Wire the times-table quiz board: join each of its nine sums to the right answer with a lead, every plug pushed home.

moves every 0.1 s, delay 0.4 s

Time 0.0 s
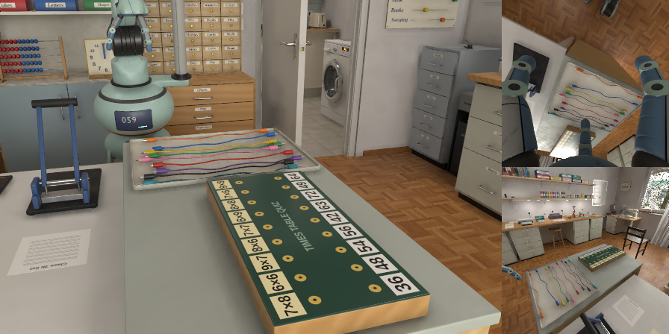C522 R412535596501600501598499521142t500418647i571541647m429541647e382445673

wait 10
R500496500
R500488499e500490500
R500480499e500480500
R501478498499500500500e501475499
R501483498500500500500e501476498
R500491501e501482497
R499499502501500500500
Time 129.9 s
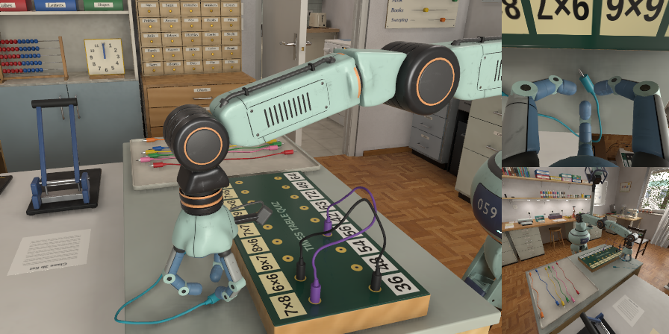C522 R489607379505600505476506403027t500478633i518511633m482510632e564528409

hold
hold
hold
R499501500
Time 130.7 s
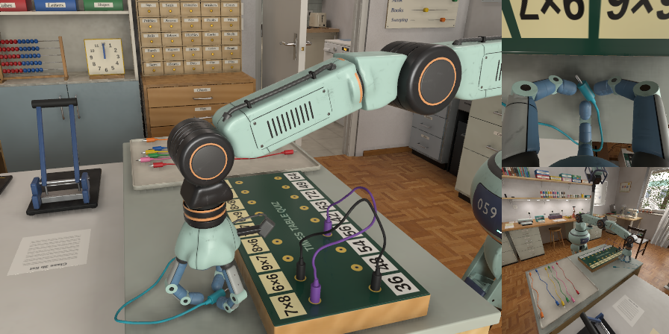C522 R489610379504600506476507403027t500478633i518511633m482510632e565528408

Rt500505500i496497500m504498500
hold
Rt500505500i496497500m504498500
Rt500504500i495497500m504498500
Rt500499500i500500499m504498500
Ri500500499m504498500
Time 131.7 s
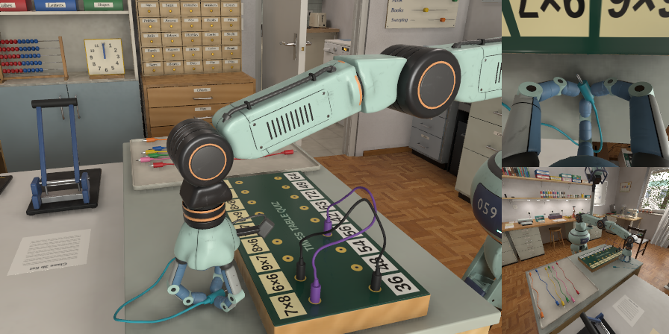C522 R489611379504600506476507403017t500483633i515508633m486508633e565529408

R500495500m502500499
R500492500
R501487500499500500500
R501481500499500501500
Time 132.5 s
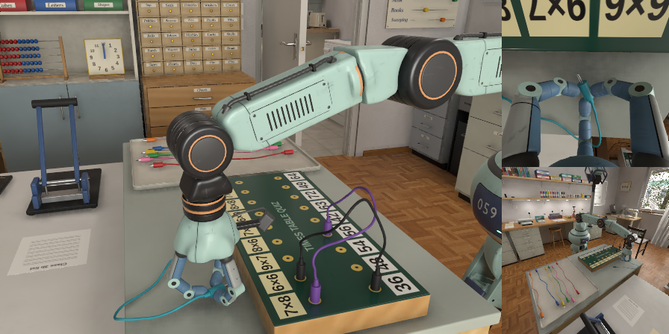C522 R489607379504600505476506403016t500483633i514508633m487507632e565524408

R504474516498519500500m503500499
R504505518498514500500
R503529514499508501500
R501537506
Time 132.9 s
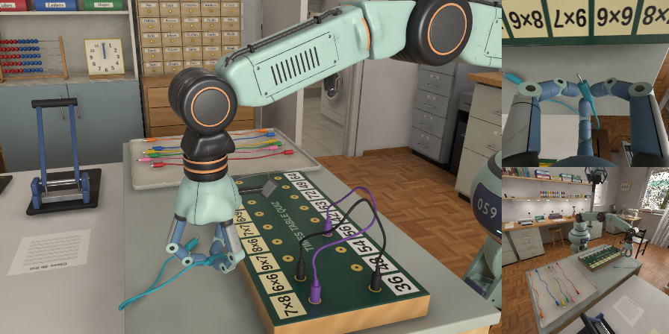C522 R489591380502600504470504405016t500483633i514508633m487507632e566508410

R500536501499500501500i495497497
R500531500
R500520500499500501500
R500508500
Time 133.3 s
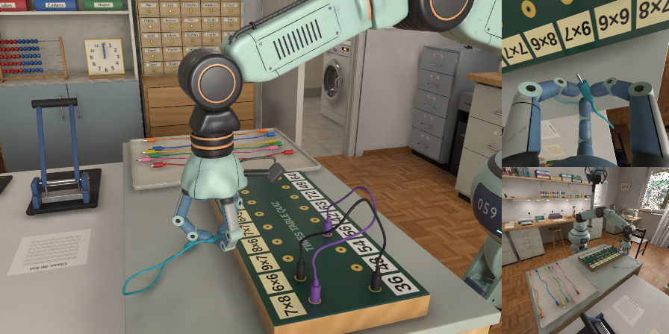C522 R490591386501600501450501413015t500484632i514508633m487507632e567499414

R500501500
hold
hold
R503501501t500504497i493496495m506499497
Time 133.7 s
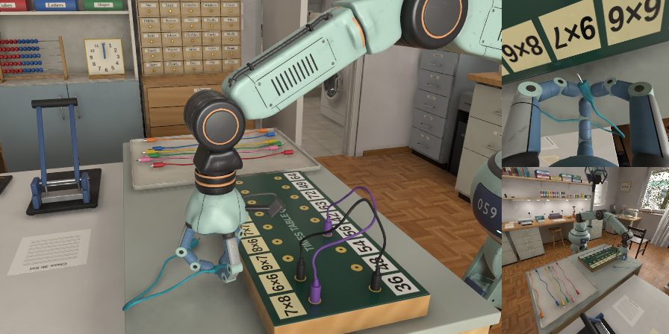C522 R491604387500600500450500413015t500484633i514508633m487507632e565505414

R507502502501500500500t500505497i492496495
R507501502i492495495m507497496
R506500501500500500500t500505498m506497496
R504498501i491495495
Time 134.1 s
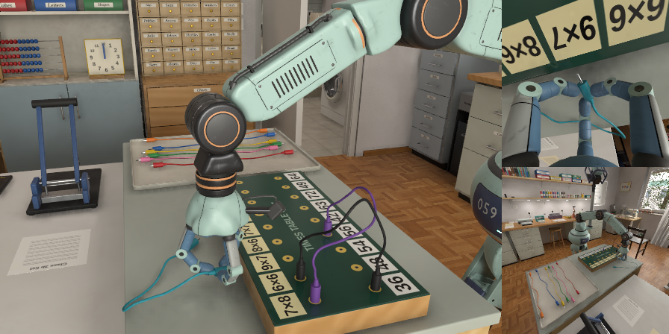C522 R491604387500600500450499413015t500484632i514508633m487507632e565505414

R504495500m506498496
R504493500t500504498i491494495m507498496
R504493501
R505494501
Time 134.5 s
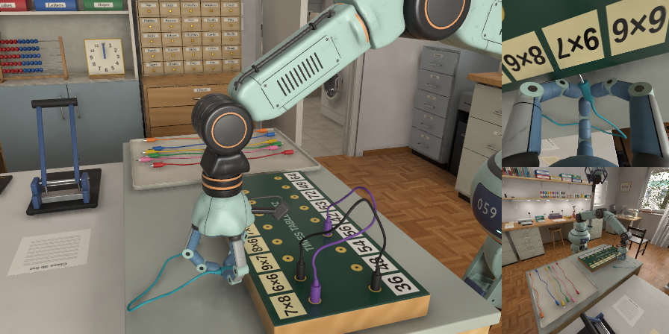C522 R493604387499600500450500413013t500486631i514508632m488506632e566502414

R506494501
R506494501
R507495501
R508496501
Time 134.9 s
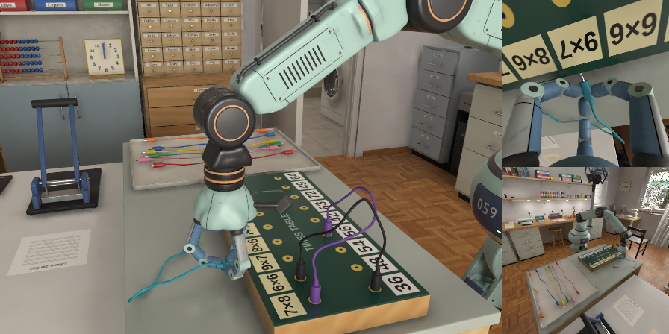C522 R493602388499600500450500413013t500486633i514509633m488505631e567499414

R507497501
R504498501t500503498i491495495m504500499
Ri493497496m505498498
Rm505497496
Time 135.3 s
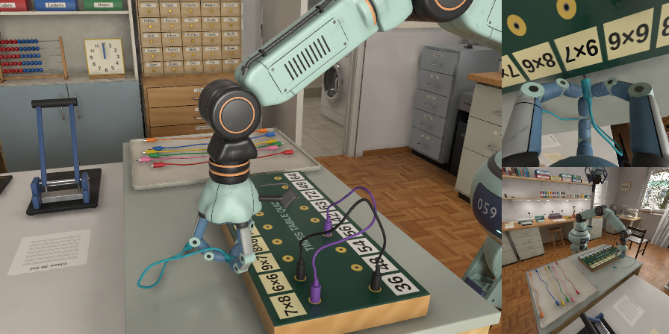C522 R496599388500600500450500413011t500487632i514509634m490504630e568496414

Rm506496496
hold
R498500500t500504498i493498496m507495495
R490499497t500505497i492497495m508495494
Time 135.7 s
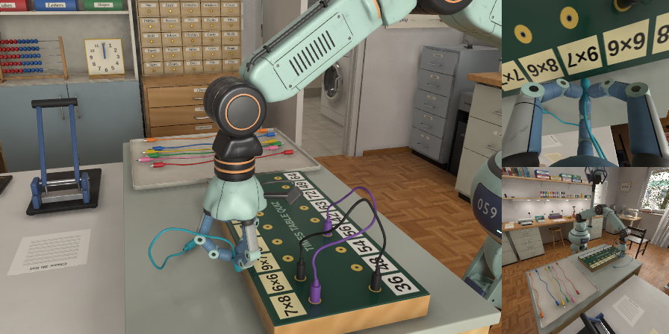C522 R497599388500600500450500413009t500487632i511506632m490505631e569493415

R481497495m508495493
R474490494i492497495m508495493
R473481494
R484467496
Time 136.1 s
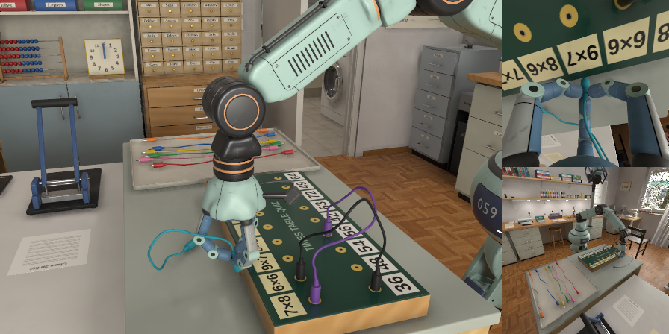C522 R496598388500600500450500413009t500487632i511507632m490505631e569494415

R499458499t500506496i491493493m507498497
R518465503
R536480508t500504498i495495496m503500500
R547491510i494495496m503499500
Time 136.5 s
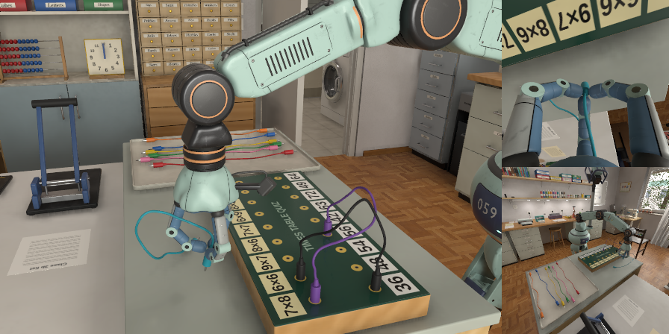C522 R486592386500600500450500413008t500487632i511508633m491503629e565505414

R549498510t500505497i493494495m504499498
R545504509t500506497i492494495m505498498
R538509508
R525515505i492494494
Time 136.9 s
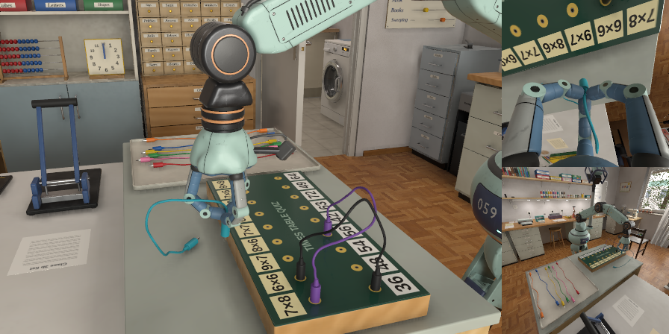C522 R496580388499600500450500413002t500489631i508506631m494502628e571488415

R511518502t500507496m506498497
R503513501i492494494
hold
Rt500505497i493495496m504498498
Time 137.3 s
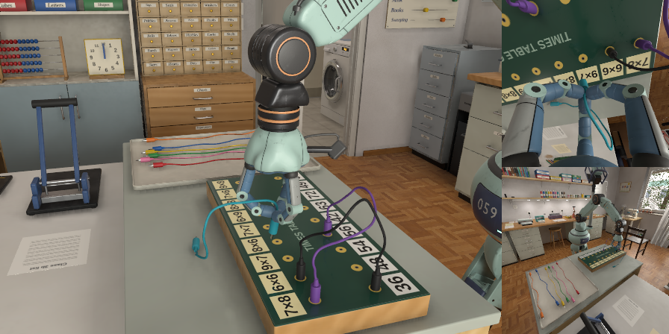C522 R514582392499600500450500413002t500489632i507506632m494502630e581470418

Rt500504498i495496497m503499499
Rt500503498i496496497m502500500
Ri497497498m501500500
Rt500503498
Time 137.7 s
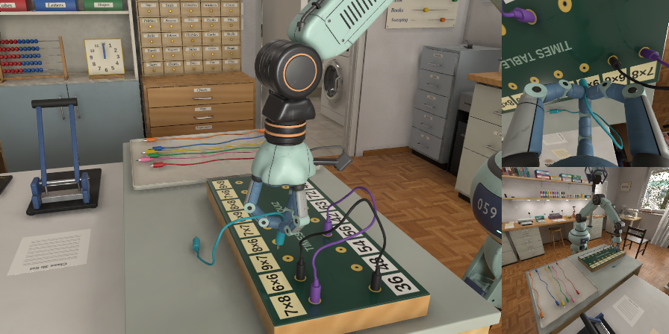C522 R515586392500600500450500413001t500490633i507506632m494503630e581471418

Ri498497498m500501500
R503500499t500502499i498498499m500501501
R508500497
R511501496m499501501
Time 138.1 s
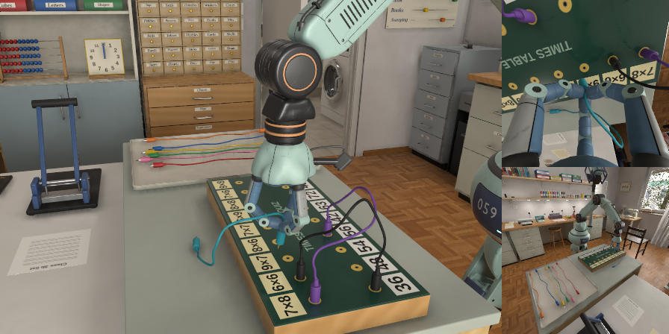C522 R515586392500600500450500413001t500489633i507506633m494503631e581471418

R509504496
R505506498
Ri499498499
hold
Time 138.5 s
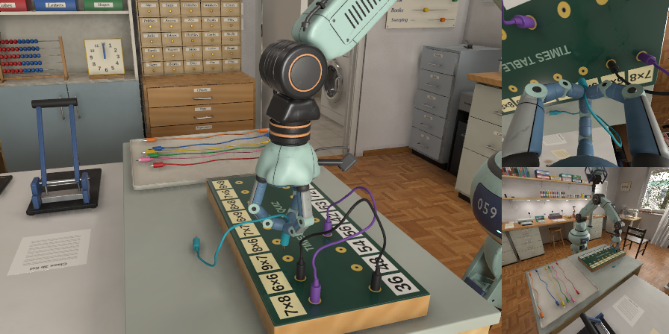C522 R518586391500600500450500413002t500489633i507506633m494503632e582470417

hold
R499502499
R499504499
R499505500
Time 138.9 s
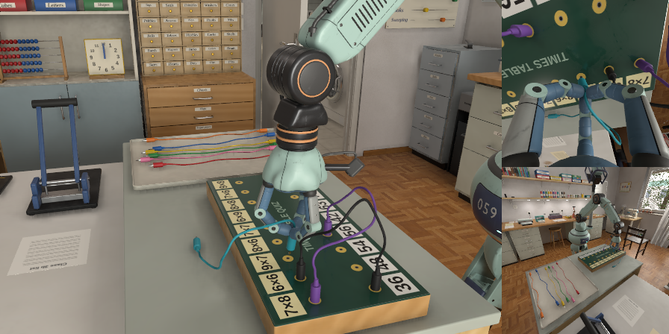C522 R519588391500600500450500413003t500489633i508506633m493504632e582470417

R499504500
R499504500
R499503500
R499502502
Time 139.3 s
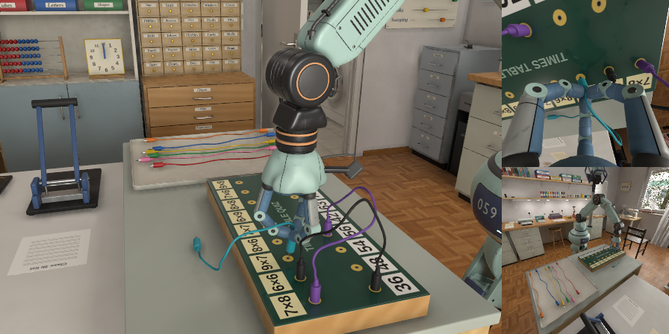C522 R519589390500600500450500413003t500489633i508506633m493504632e582470416

R500501505
R500501506
R499500506
R499500504
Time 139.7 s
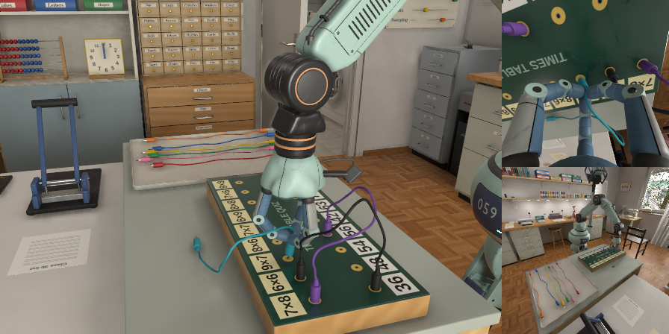C522 R519590391500600500450500413003t500489633i508506633m493504632e581471416

R500501502
hold
hold
hold
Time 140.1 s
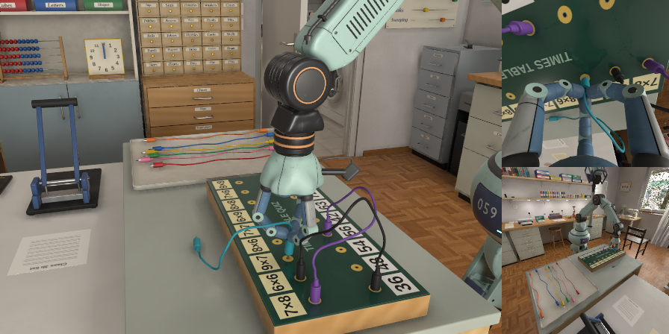C522 R519591393500600500450500413003t500489633i508506633m493504632e581471417

R500503500
R500506500
R500507500
R500508500
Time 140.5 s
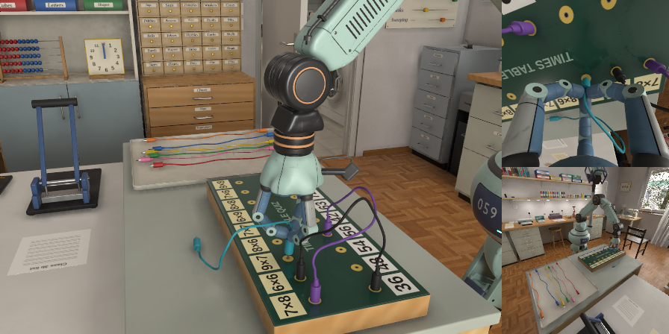C522 R519591393500600500450500413003t500490633i508506633m493504632e581471417

R500508500
R500508500
R500510500
R500511500
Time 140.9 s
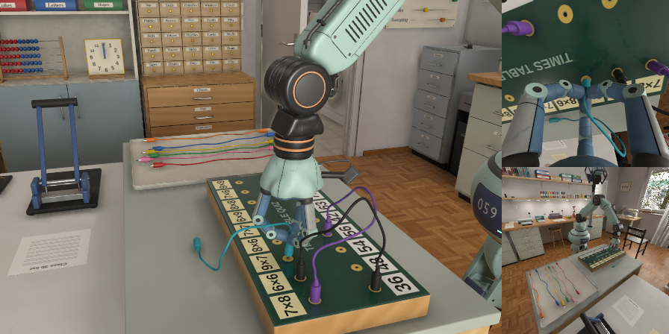C522 R519592393500600500450500413003t500490633i508506633m493504632e580472417

Rt500502499i496496499m503499499
R500506501t500503499i495495498m504498498
R500503501t500505498i493494496m506497496
R500499501
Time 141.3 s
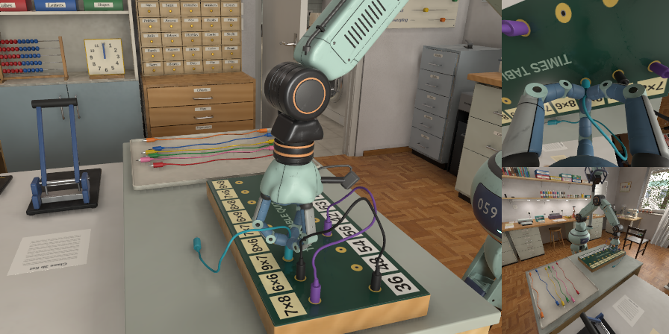C522 R519594393500600500450500413003t500490632i508506632m493504632e580473417

R500496501
R500494501t500503498i494495496m504497497
Ri495496497m503498498
Rt500503498i496496497m502498499
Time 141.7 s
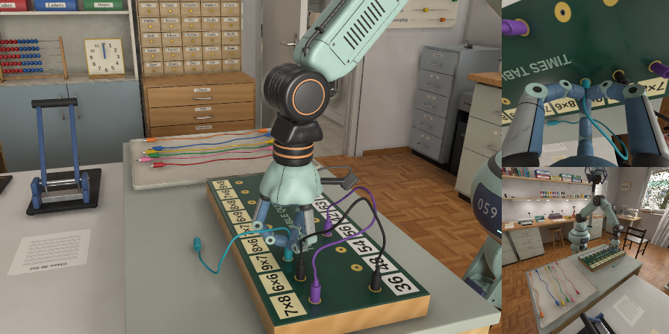C522 R519594393500600500450500413003t500490632i508506632m493504632e579473417

Rt500502498m502499499
R501498500i497497497
Rt500502498m501499499
Rt500499498i501499498m498501500
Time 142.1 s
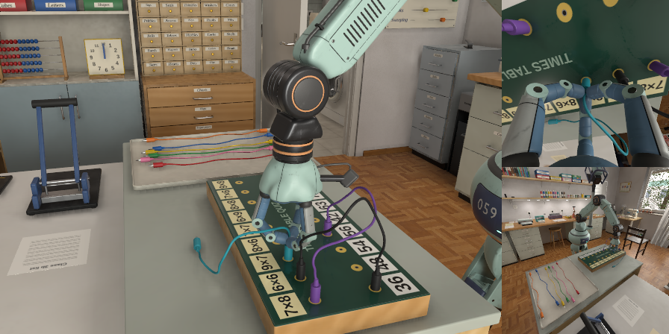C522 R519593393500600500450500413002t500490633i508506634m493504632e580473417

Rt500493499i507503499m492505500
Rt500489499i511505499m489507500
R500500500i510505500
Rm494504501
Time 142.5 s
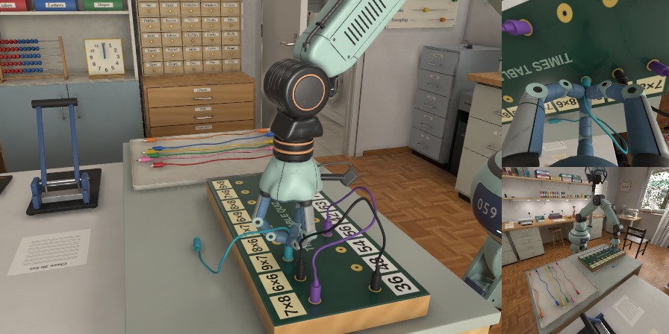C522 R519593393500600500450500413002t500490634i507506633m493504632e580472417

hold
hold
Rm499500500
hold
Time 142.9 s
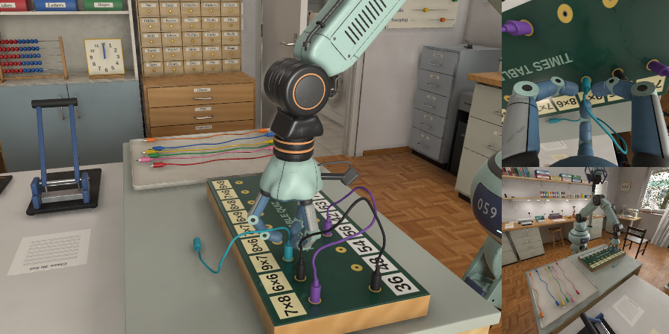C522 R519593393500600500450500413023t500480632i517510632m483510632e580472417

R500498500
R500492500
R500484500
R500475500
R500467500
R501464500
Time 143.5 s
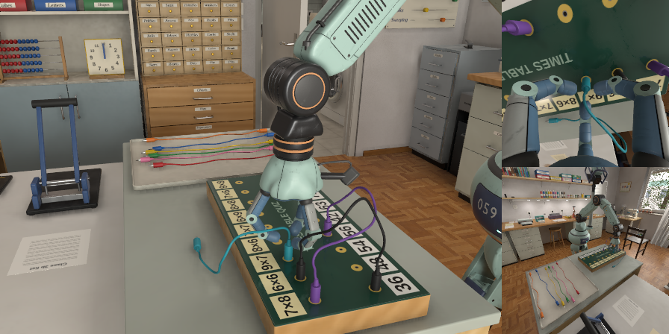C522 R519592393500600500450500413027t500478632i519511632m481511633e580472417

R500466500500500499500
R500473501
R499480501
R500490500
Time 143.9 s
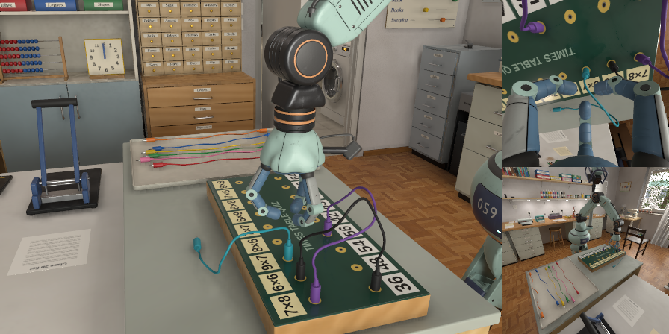C522 R519580393500600500450500413027t500478632i519511632m481511633e584467419

hold
hold
hold
B500498500
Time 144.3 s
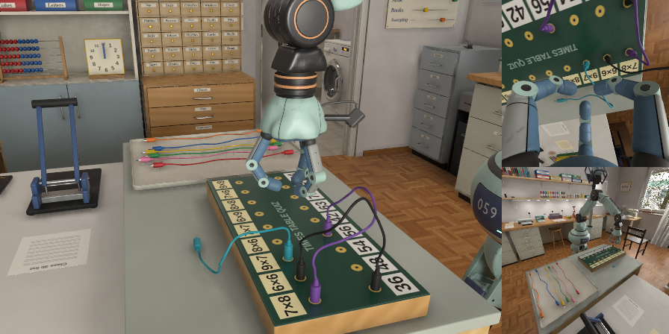C522 R518569393500600500450500413027t500479632i519511632m481511633e588462420

B500495500
B500490500
B500484500
B501479500
B501475500
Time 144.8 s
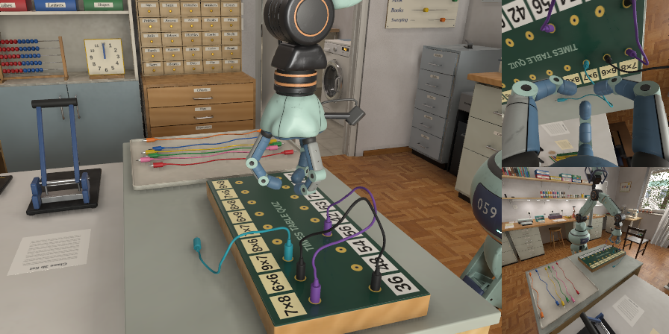C522 R519569393500600500450500413027t500479632i519511632m481511633e589461421

B501472500
B500469501
B500466501
B501465500
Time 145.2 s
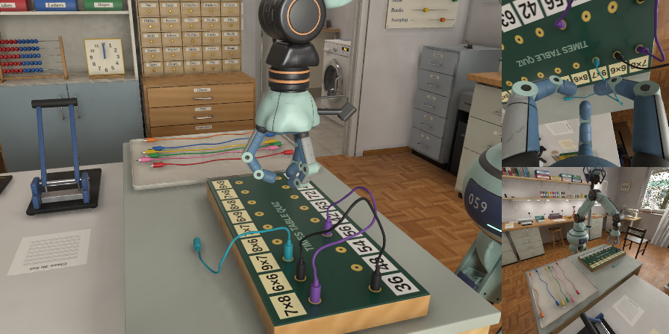C522 R517569399500600500450500413027t500479632i519511632m481511633e587461427

B501464500
B501464500
B501464500
B501466500
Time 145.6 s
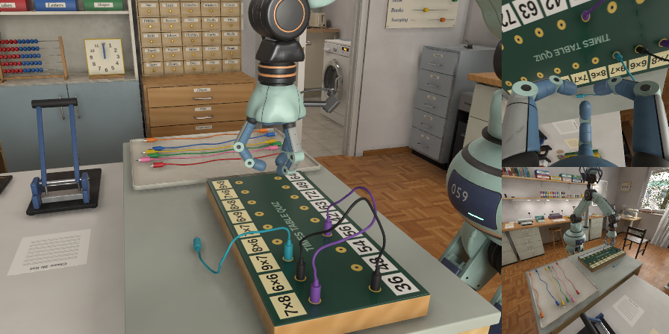C522 R513569414500600500450500413027t500478632i519511632m481511633e583461440

B500469501
B500473501
B501476500
B501480500
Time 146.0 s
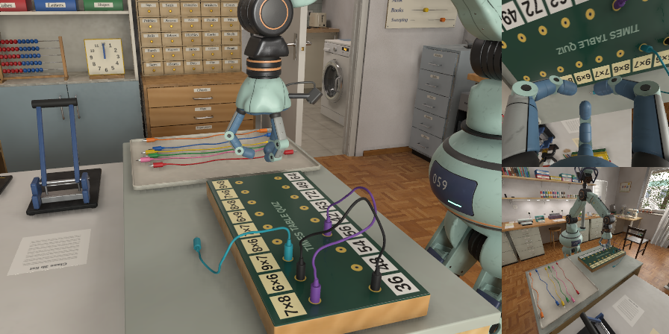C522 R508569429500600500450500413027t500478632i519511632m481511633e579461455

B500485500
B500491500
hold
hold
